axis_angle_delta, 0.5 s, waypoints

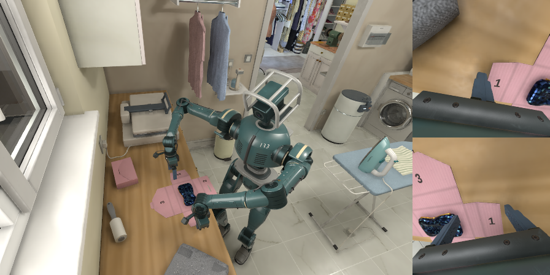R 368 -343 946, 9 19 -98, -40 -89 -21, 98. L 494 -1 927, -1 -4 -100, -42 -91 4, 0. Base. Camera 928 350 1920, -61 -50 -62, -67 74 7

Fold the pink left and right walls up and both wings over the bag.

right position: -1.1 -1.3 -0.7; rotation: -0.92 0.40 0.00 3.5; gripper: 7.0
left position: 0.3 -0.2 -0.3; rotation: 0.77 -0.63 0.01 0.7; gripper: 0.0
